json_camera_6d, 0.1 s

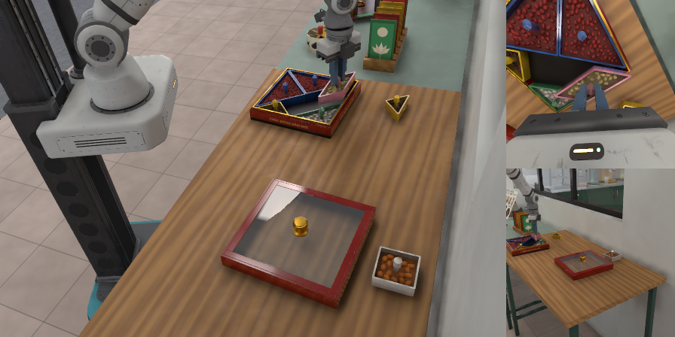R 231 -247 1221, 10 74 67, 84 -42 34, 14. Camera 741, -9 -74 -66
{"arm": {"position": [0.231, -0.247, 1.221], "rotation": [-0.529, -0.530, 0.663, 0.843, -0.418, 0.339], "gripper": 0.014}}

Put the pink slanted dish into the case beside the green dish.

{"arm": {"position": [0.230, -0.248, 1.221], "rotation": [-0.522, -0.533, 0.666, 0.848, -0.413, 0.333], "gripper": 0.000}}
